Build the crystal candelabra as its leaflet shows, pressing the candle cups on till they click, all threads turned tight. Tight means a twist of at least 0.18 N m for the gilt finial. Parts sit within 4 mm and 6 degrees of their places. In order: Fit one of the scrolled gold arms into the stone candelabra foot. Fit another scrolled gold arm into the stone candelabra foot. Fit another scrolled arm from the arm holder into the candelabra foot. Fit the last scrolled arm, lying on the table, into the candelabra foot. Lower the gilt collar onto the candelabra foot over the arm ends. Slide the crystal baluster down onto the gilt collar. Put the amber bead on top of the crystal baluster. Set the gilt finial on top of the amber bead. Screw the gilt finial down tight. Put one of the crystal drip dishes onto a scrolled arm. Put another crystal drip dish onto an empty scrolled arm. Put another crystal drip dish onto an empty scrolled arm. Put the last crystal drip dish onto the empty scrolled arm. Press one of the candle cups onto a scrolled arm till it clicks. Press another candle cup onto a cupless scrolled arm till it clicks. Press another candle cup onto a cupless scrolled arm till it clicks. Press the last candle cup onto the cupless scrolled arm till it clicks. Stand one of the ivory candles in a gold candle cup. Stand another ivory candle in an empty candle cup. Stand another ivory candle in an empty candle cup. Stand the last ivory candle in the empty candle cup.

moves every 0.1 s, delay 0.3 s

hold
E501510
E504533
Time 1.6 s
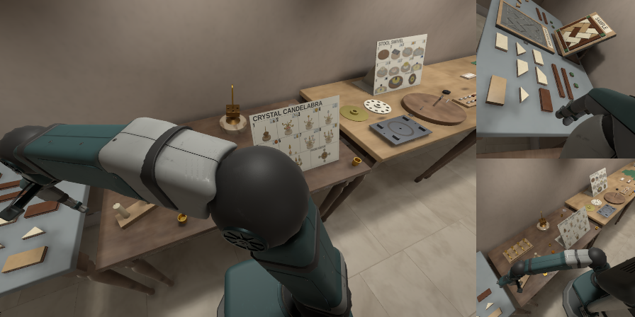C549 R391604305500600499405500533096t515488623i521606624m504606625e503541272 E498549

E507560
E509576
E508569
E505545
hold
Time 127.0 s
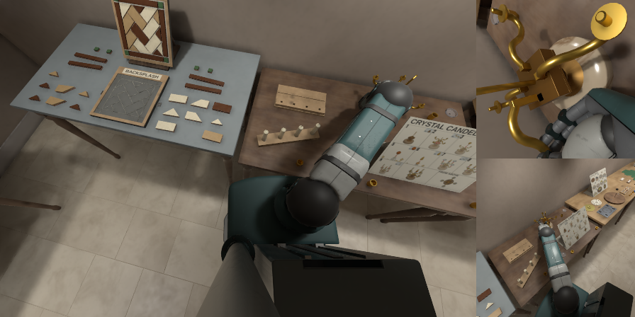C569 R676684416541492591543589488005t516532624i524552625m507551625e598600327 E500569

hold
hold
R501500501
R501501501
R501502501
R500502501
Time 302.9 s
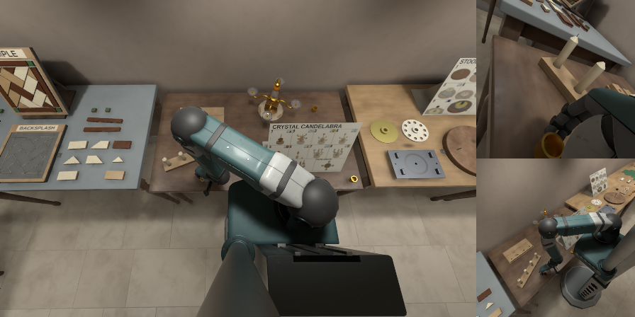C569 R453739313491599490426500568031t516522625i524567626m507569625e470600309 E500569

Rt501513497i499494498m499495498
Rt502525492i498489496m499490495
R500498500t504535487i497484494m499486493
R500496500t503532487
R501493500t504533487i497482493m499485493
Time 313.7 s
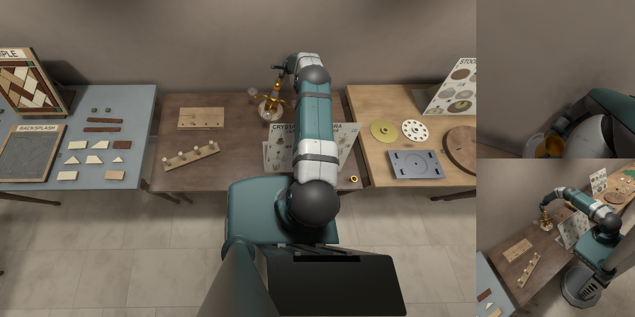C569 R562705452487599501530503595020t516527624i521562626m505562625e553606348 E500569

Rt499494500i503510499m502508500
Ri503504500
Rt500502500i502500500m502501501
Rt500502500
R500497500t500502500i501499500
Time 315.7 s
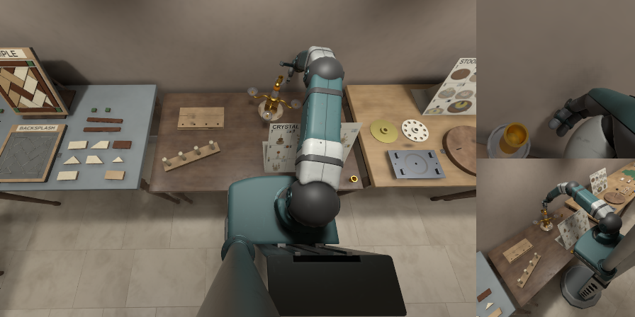C569 R572699448487599502536503593054t515512624i524581625m507581625e558598347 E500569

R541531477501507500500
R539533476501507500500
R537535475501507500500
R536534475501506499500
R535531476500506499500
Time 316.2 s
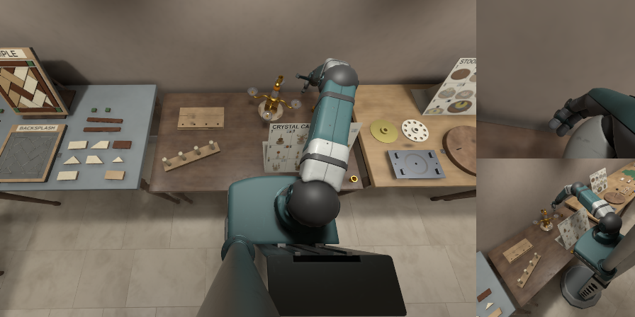C569 R596711438487599506549501587054t515512624i524581625m507582625e569602344 E500569

R532526478500506500500
R525519484500505500500
R518512491501503500500
R509506496
hold
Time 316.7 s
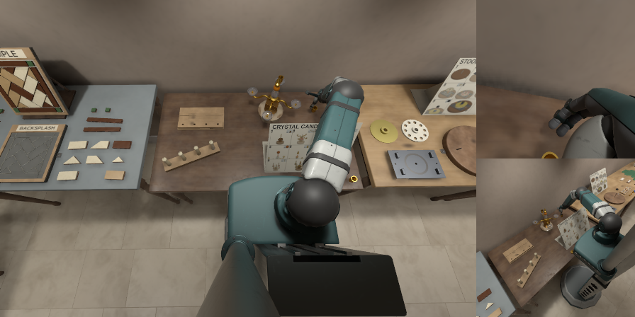C569 R616729425488599508560501580054t515512624i524581625m507582625e579613341 E500569

R501500499500500500500
hold
R500500500
hold
R500504500t500506500i500495500m499495500
R500510500
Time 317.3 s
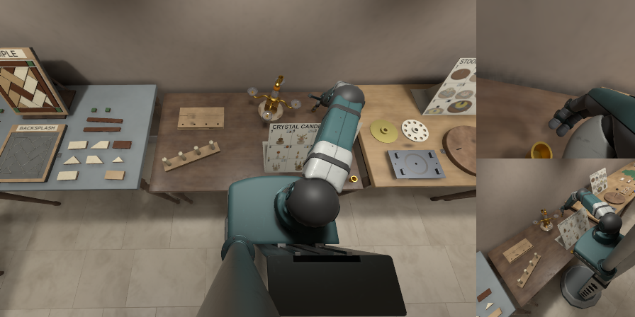C569 R619731423489599509562500578054t515512624i524581625m507582625e581616339 E500569

R500515500i500495500m500495500
R500516501t500504500i500495500m500495500
R500513500t500503500i500496500m500495500
R500509500t500503500i500496500m500495500
Rt500503500i500496500m500495500
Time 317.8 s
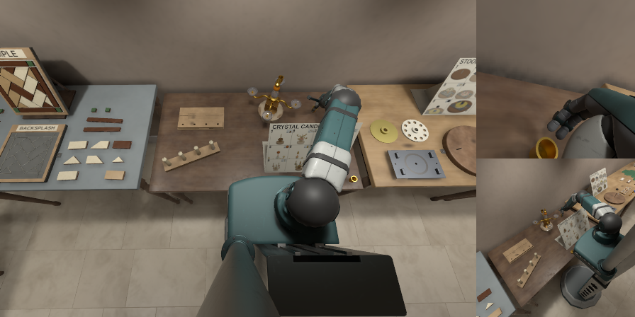C569 R619736423489599509562500578044t515517624i524577625m506576625e581620339 E500569

R500501500t500504500i500496500m500495500
R500500500i500496500m500495500
Rt500504500i500496500m500495500
Rt500504500i500496500m500495500
Rt500504500i500496500m500495500
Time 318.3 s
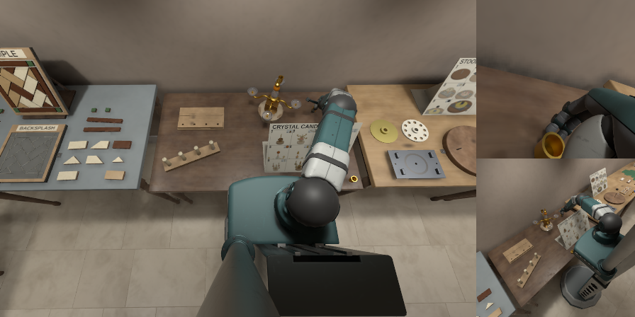C569 R619739423489599509562500579032t515522624i524570625m506569625e581625338 E500569

Rt500504500i500496500m500495500
Rt499499500i500496500m500500499
R500499500i500496500m500501499
R500497500i500495500
R500492500t501509498i500498499m500495499
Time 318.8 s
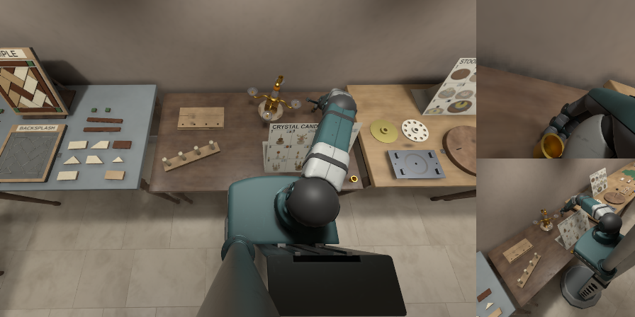C569 R619739423489599509562500579024t516525625i524564625m506564626e581625338 E500569

R500486500t502520495i499495498m500491497
R495479498500499500500t502519496
R487471496500498500500t502519495i498493498m499491497
R480464494500497500500t502521494i498490497m499489496
R477460492499497500500t502524492i498489496m499488495
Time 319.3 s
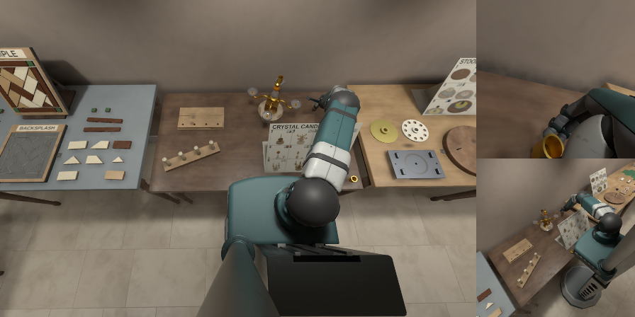C569 R619735423489599509562500579021t515527624i524563625m507563625e581621339 E500569

R475457491499497500500t503526491i498487495m500486494
R473457490499497501500t503529489i498486495m500485493
R471458489499497501500t503531488i498485495
R469461489500496500500
R468468489500495500500m499484493
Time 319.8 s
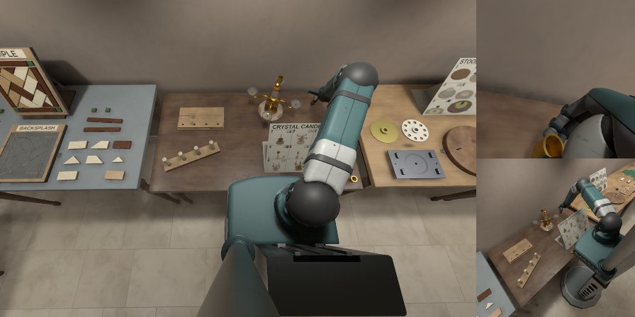C569 R609717420489599509558499581020t515527624i523562625m506563625e578596340 E500569

R467479489499495500500
R466490490499495501500
R466499490499495501500t503527490i497487495m498485493
R471504491500495500500t502521493i498490496m498488495
R479507494500497500500
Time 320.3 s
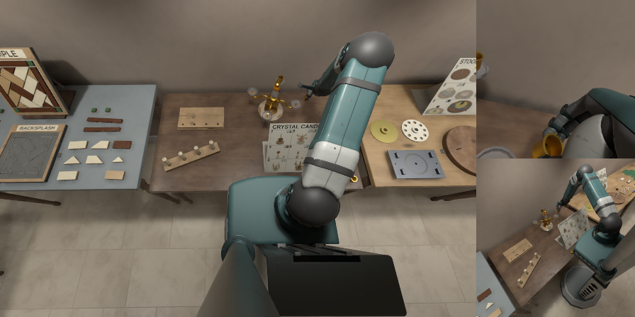C569 R591698413488599507551499586020t516528624i524562625m507563625e569575336 E500569

R488506497
R495503499
R498500500500499500500
hold
hold
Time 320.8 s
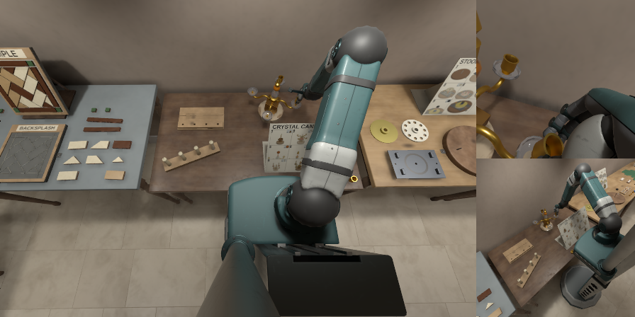C569 R580700410488599507546500589020t516528624i524563625m506563625e564572337 E500569

R500501500500496497500
R500502501500492494500
R499502501500491493500
R499502500500491493500
R499502500500494495500
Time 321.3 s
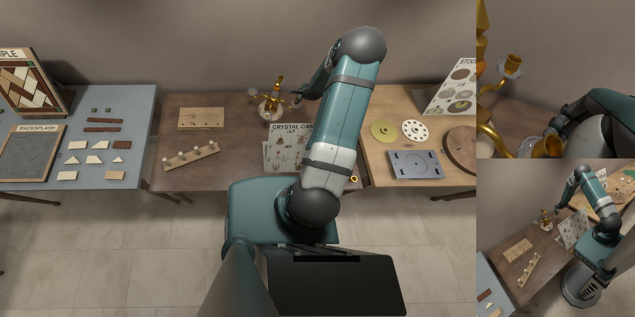C569 R580701410491599506542498591020t516528624i524563625m506563625e564573337 E500569

hold
R500502500
R500503500
R500503500
R500502500
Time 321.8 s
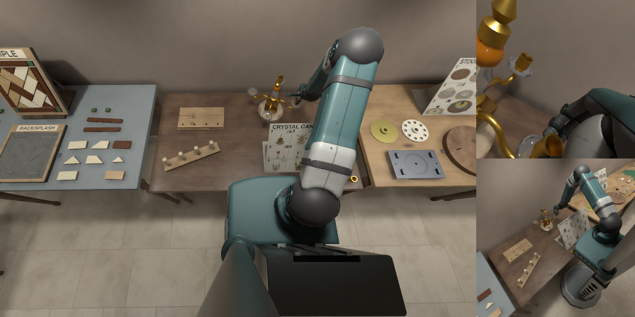C569 R580702410498600505532495595020t516528624i524563625m506563625e563573338 E500569

hold
R500501500
hold
R500500500
R500500500t502525492i498488496m500486493
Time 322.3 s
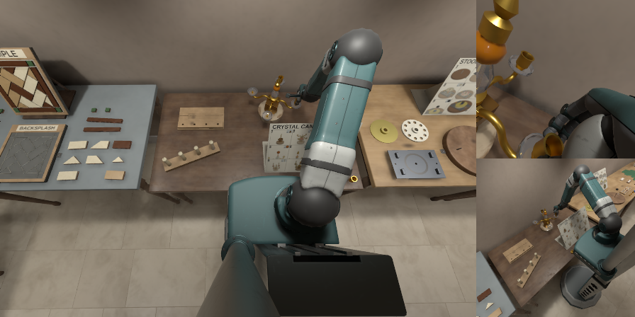C569 R580703410498600505532496595020t516528624i524563625m506563625e563574338 E500569

R500504500501500500500t502530489i497485495m500484492
R499508500t502531488m500483491
R499511500
R499511500t503531488
R499514499t504536485i497483494m498482491
R499517499t505540482i497481493m497480490
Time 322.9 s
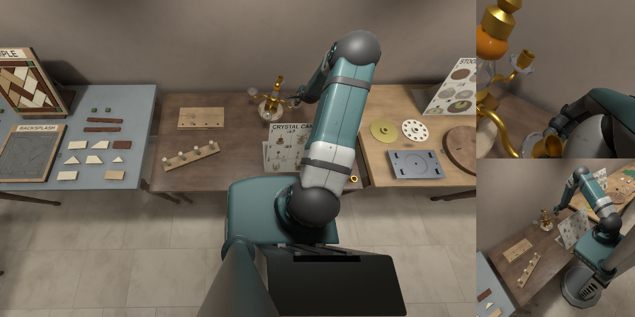C569 R580705410498600506532495594020t515528624i524562625m507562625e564576339 E500569

Rt506544477i497480491m498479489
Rt507544478m500479490
R500504499
R500498500t508541479m506481491
R499494501
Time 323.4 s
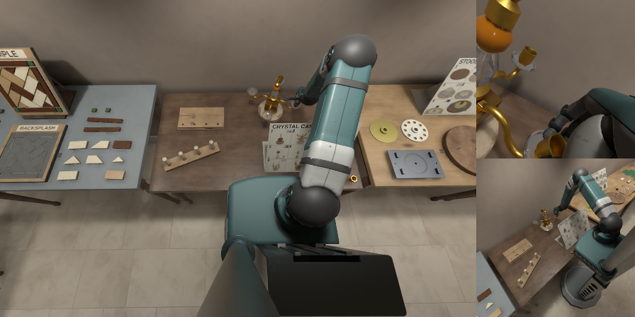C569 R580707411498600507532494594017t513529624i524561625m500561624e564579341 E500569

R499491500
R499493500t504540479m501478488
R499496500
hold
hold
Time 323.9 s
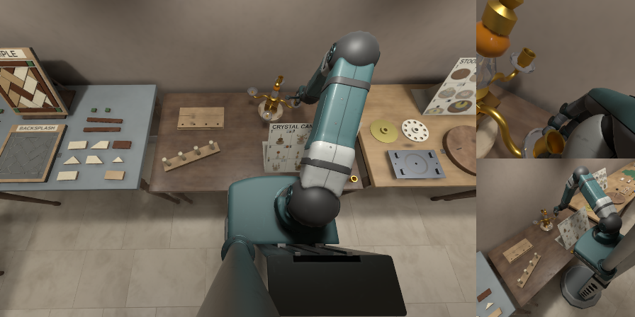C569 R580705410498600506532495595018t517530623i526564625m505562625e563576339 E500569

hold
R497504500
R497509500
R497508501
hold
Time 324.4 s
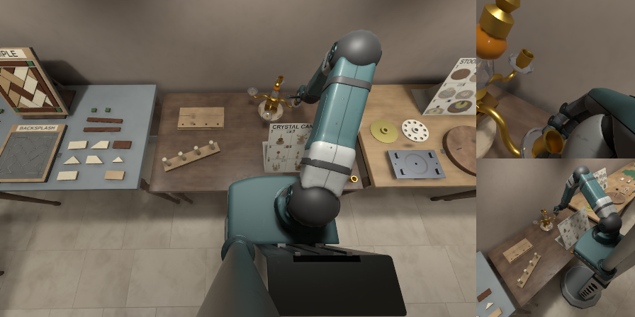C569 R580704410499600506532495594018t518530623i526564625m507562625e564575338 E500569

Ri494478491m498477487
hold
Rt502532487i496484494m499482491
Rt501511497i500494499m500494498
Rt501499500i502501500m501501500
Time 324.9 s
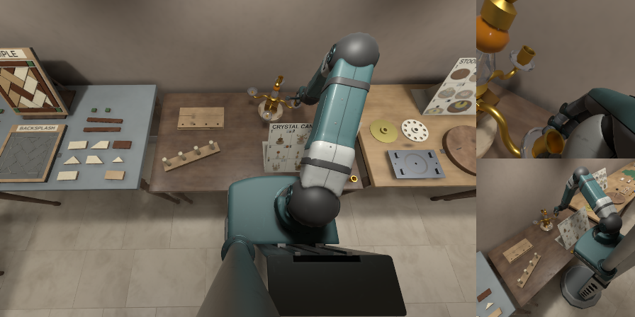C569 R581706410499600506532494594018t517530623i526564625m507562625e564577340 E500569

Rt501497500i501503500m501503500
R497500500t501496500i500505500m501505500
R498492500t500485500i500516500m501517499
R500483499t499481500i498516500m500521499
R506476492500501500500t499487500i498512500m500515499
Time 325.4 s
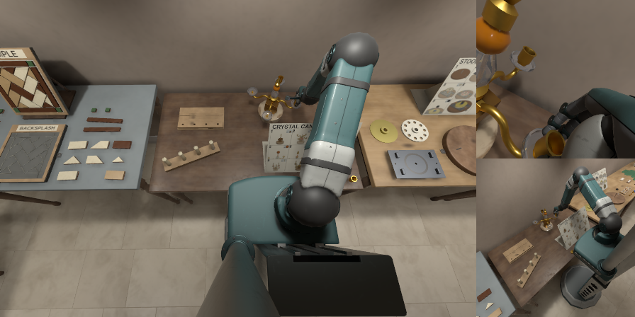C569 R580706410498600506532495594023t516527624i526565625m506565626e564577340 E500569

R513472484500503500500t499495500m500504500
R518468476500504500500i499501500
R520465469499504499500
R520465464499504499500t500501500
R520466461498504498500
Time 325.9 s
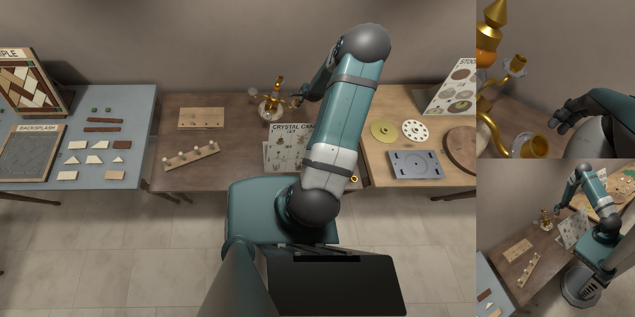C569 R582697407499600506534494594058t516510624i525582626m507584625e564569335 E500569

R519468459498504498500
R519471457498505498500
R521475454498506499500
R522479453498506499500
R524485452498507498500
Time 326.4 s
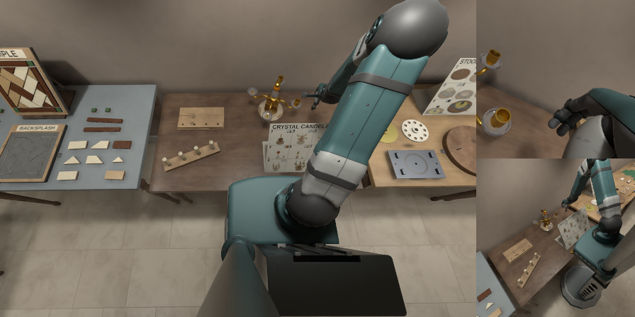C569 R592679388502600505541495591056t515511624i524582625m507582625e566550319 E500569

R527492452498508498500
R530502453497509499500
R533509455497510499500
R534517458498510499500
R535524461498510498500
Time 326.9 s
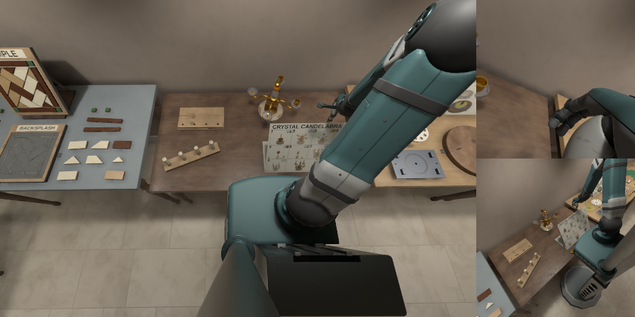C569 R603669363505600502552495585056t515511624i524582625m507582625e567539303 E500569

R535529465498509498500
R535533468498509499500
R535535471498508499500
R534537472497507499500
R532539473498507499500
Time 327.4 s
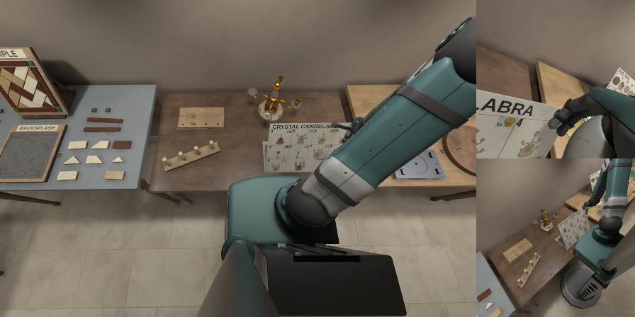C569 R618677343507600498565497576056t515511624i524582625m507582625e580543300 E500569

R531540475498506499500
R530541476498506499500
R528542477498505499500
R526544477498505498500
R524544477499505499500
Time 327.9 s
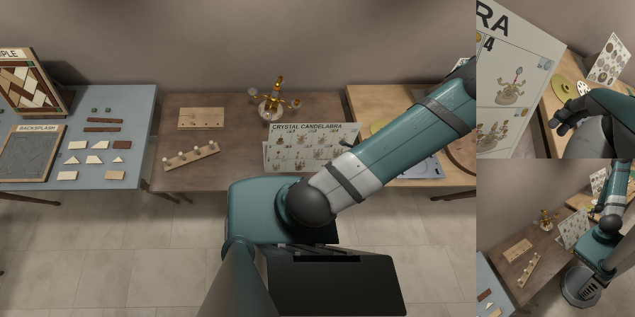C569 R637699328507599493576499565056t515511624i524582625m507582625e599560301 E500569

R520541477499505499500
R515537478499505499500
R509528484
R504520490500502500500
R501510495
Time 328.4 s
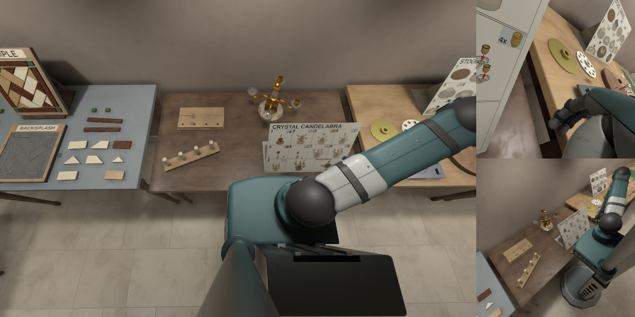C569 R650722316507599489582500557056t515511624i524582625m507582625e615582297 E500569

hold
R500500499
R500500499500500500500
hold
hold
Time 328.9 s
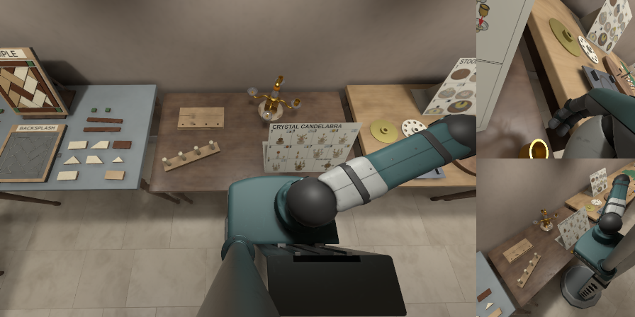C569 R652731311507599488584500554056t515511624i524582625m507582625e619591295 E500569

R500506500t500505500i500495500m500495500
R500513500
R501516500t500505500i500495500m500495500
R501514500t500504500i500495500m500495500
R500511500t500504500i500495500m500495500
R500506500t500504500i500494500m500495500
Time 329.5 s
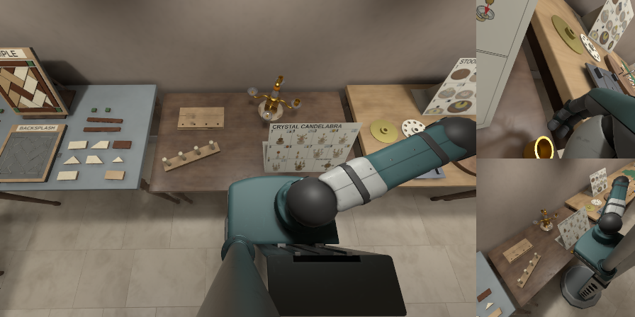C569 R652734311507599488584500554049t515514624i524579626m507579625e619593295 E500569

R499503500i500494500m500495500
Rt500503500i500494500m500495500
Rt500503500i500494500m500495500
Rt500504500i500494500m500495500
Ri500494500m500495500
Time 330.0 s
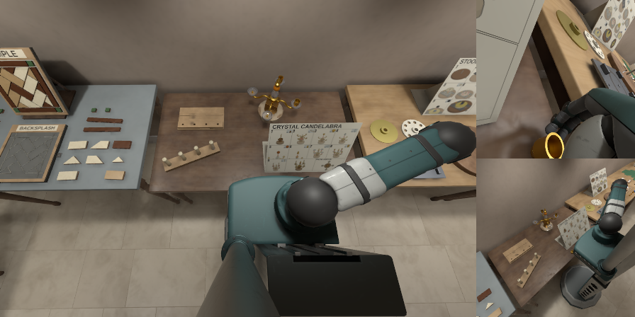C569 R652739310507599488584500554035t516520624i524570626m507571625e620598296 E500569

Rt499504500i500494500m500495500
Rt499504500i500494500m500495500
Rt500499500i499500499m500495500
R500498500t501506499i499496499m499498499
R500495500t502519495i498491496m499493496
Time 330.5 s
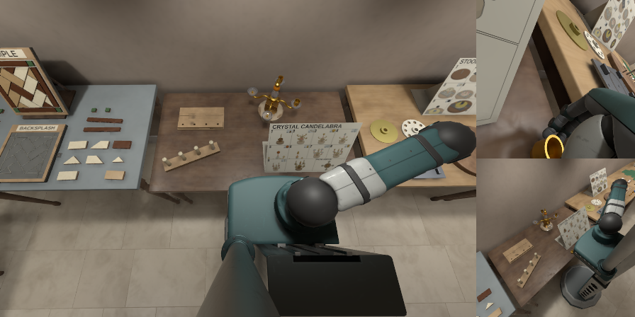C569 R652739311507599488584500554024t515523624i524562626m507564625e620598296 E500569

R499487500t503530490i498485495m499489494
R496478501t502524493i498488496m500491496
R489466507500498500500t502523493i498488496m500490496
R482456513500495500500t502523493m499489496
R477449518500493500500t502526492i497487496m499488495
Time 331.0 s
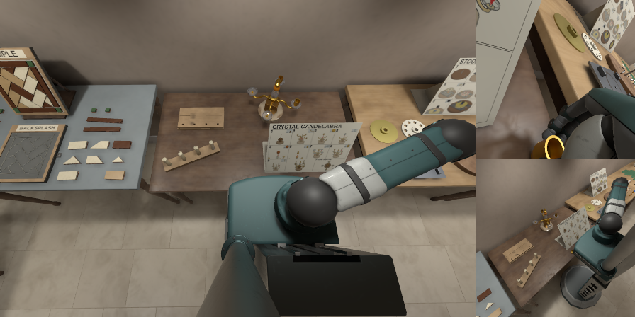C569 R652735311507599488584500554020t515526624i524560625m506562625e619596295 E500569

R474447521500493500500t502529490i497486495m499486494
R473447524500492500500t503531488i497485494m499485493
R472448526500491501500
R470450529500490501500
R468452531500489500500
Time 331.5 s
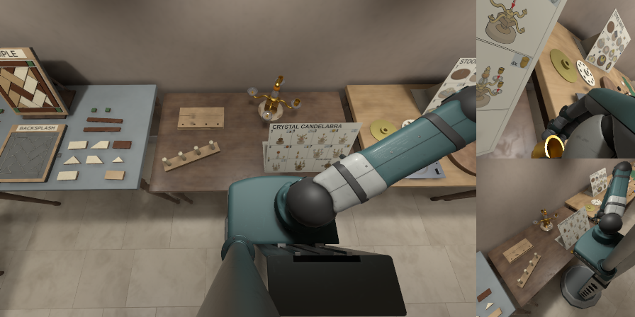C569 R643713318509599489579500561020t515526624i524559626m506562625e610573299 E500569

R467454533500488500500
R465456535500488501500
R462460536500487501500
R459464537500486501500
R455469540500485500500
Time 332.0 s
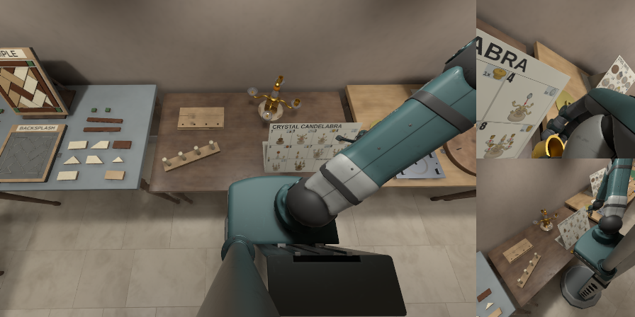C569 R626684334511599491564500576018t515527624i525559625m505562625e588548300 E500569

R452475541500484500500
R449484540500483501500
R446493540500483501500
R444503539500483501500
R443511537500484501500
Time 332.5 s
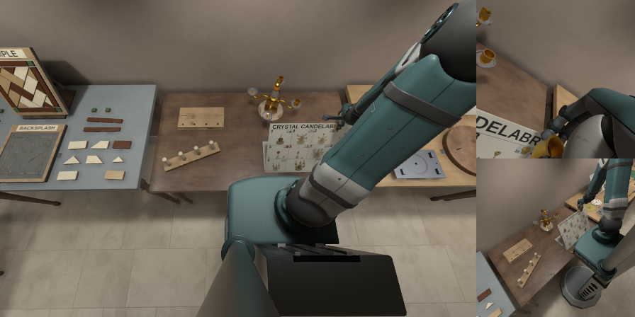C569 R606668352513599494544500590018t515527624i525559625m505562625e567536298 E500569

R443519534501484501500
R443525531501485500500
R445530529500486501500
R446533527500486501500
R447536525500487500500
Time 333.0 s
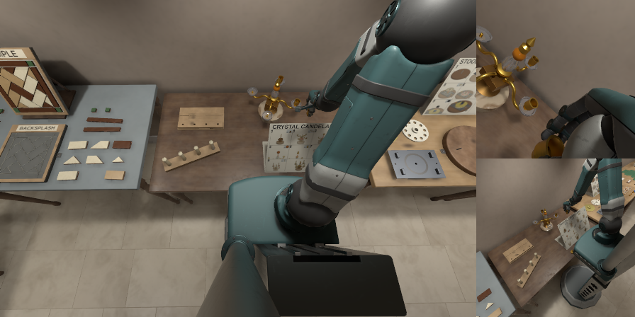C569 R576672373514599498513500599018t515527624i525559625m505562625e557539307 E500569

R448538524501488500500
R452537522501489501500t502530489i496485494m500484492
R459533519501491501500
R470527514500493500500
R480520509500496500500
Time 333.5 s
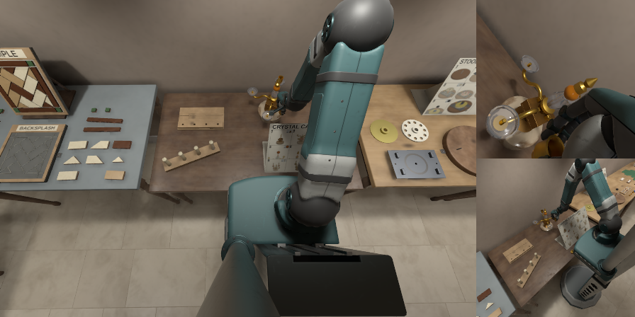C569 R550690386514599501490500599018t515527624i525559625m505562625e548552326 E500569

R489511504
hold
R499500500501500500500
hold
R500500500500500500500
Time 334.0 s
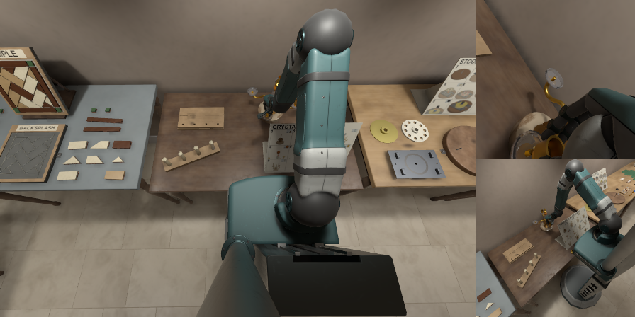C569 R539700391514599502481501598019t515527624i525559625m505562625e541564335 E500569

R499500500
R498501500502503503500
R497502500505506505500
R498503500504505504500
hold
R500502500
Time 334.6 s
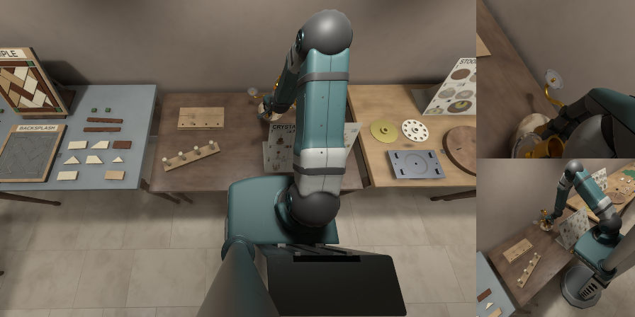C569 R539701392512599504483499599019t515527624i525559625m505562625e541564336 E500569

R500503500
R500503500
R500502500
R500501500
R500501500
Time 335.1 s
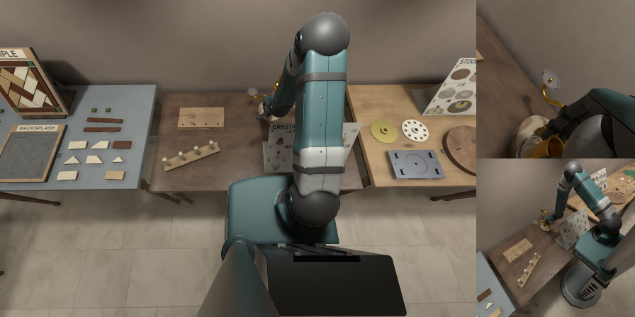C569 R538702392509599507487495599019t515527624i525559625m505562625e541566337 E500569

hold
hold
R500505500t503535485i496482492m500481490
R501510500t504541480i495478490m500478488
R501512500t505542480
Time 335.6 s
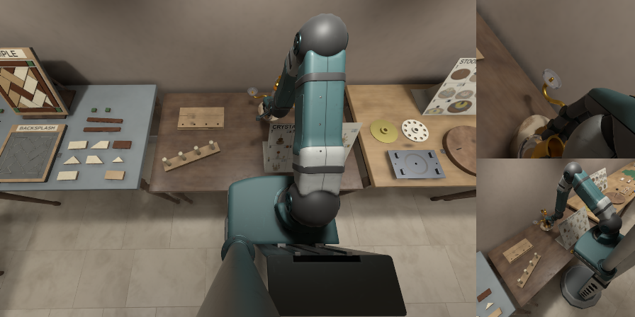C569 R538703392509599507487495599019t515527624i525559625m505562625e541567337 E500569

R500512500t506545478i494476489m500475487
R500515500m501475487
R501517499t507545478m501477489
hold
R501511500
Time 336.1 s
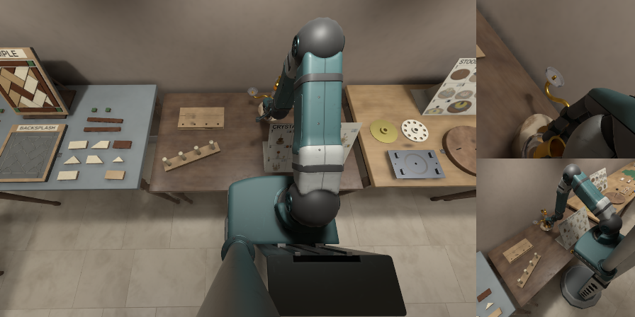C569 R538706393509599507487494599017t514527624i523557625m503562624e541570340 E500569

R500505499t504546477i494480491
R500499499
R500495500
R500492499
R499493499
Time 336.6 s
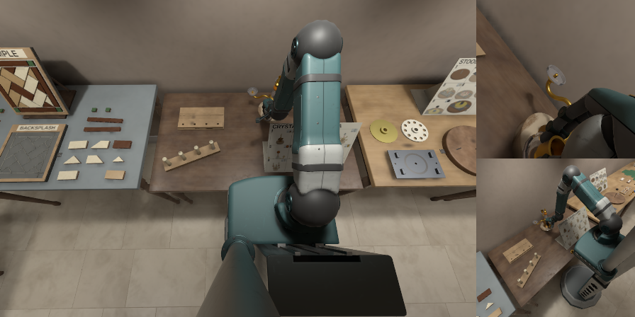C569 R538707393509599508487494599017t517526624i525554624m508561624e541571340 E500569

Rt506544478i494479489m496475486
hold
hold
hold
R500503499
